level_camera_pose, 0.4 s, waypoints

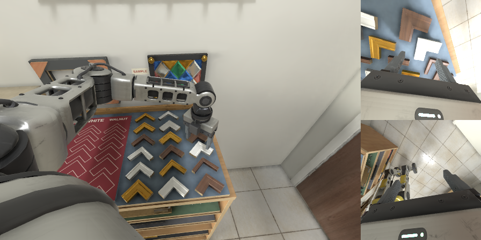R 440 185 -107, 0 100 0, 82 0 -57, 110. L 68 461 381, 0 100 0, 81 0 -59, 78. Base. Head 35 43. Camera 545, 0 68 73, 100 0 0
R610546223500600500582500443110 L517615345500600500581500441078 B500500500 E500500

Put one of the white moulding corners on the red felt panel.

L524621347500600500580500440078
